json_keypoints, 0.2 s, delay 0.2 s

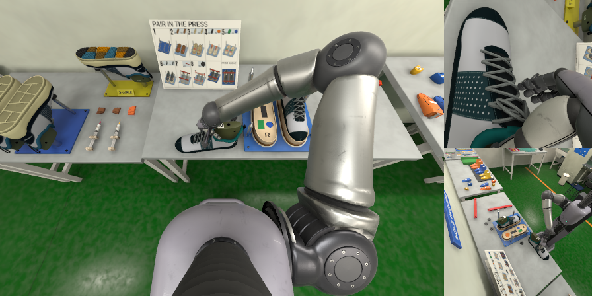R 423 50 894, 0 -31 -95, 58 77 -25, 81, tips 13 -10 103, 17 89 104, 3 90 105, -10 90 102. Base. Head 0 66. Camera 111 -1 1441, 41 0 -91, 0 -100 0
{"arm": {"points": [422.9, 86.6, 1007.8, 393.6, 10.8, 906.2, 452.4, 88.5, 881.1], "thumb": [12.7, -10.3, 103.3], "index": [17.4, 89.1, 104.1], "middle": [3.1, 89.8, 105.0], "ring": [-10.3, 89.8, 102.4]}, "base": [0.0, 0.0, 0.000], "head": [0.000, 1.151]}

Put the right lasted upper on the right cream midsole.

{"arm": {"points": [424.8, 89.6, 1005.6, 409.7, 4.6, 908.3, 436.4, 96.1, 876.1], "thumb": [12.4, -10.3, 102.7], "index": [17.4, 88.9, 104.5], "middle": [3.1, 90.0, 105.0], "ring": [-10.3, 89.7, 102.5]}, "head": [0.002, 1.150]}
